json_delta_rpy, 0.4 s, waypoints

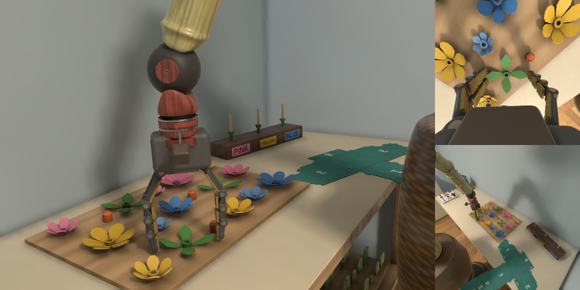R 448 306 32, 0 -1 -100, -59 -81 1, 98. Base. Camera -35 701 350, 69 -68 -26, -71 -70 -5

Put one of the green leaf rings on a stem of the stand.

{"arm": {"position": {"x": 9.7, "y": -19.2, "z": 39.9}, "rotation": {"roll": 0.3, "pitch": -0.1, "yaw": -0.7}, "grip": 0.73}, "base": {"forward": 0.2, "left": 0.0, "turn_left": 0.0}}
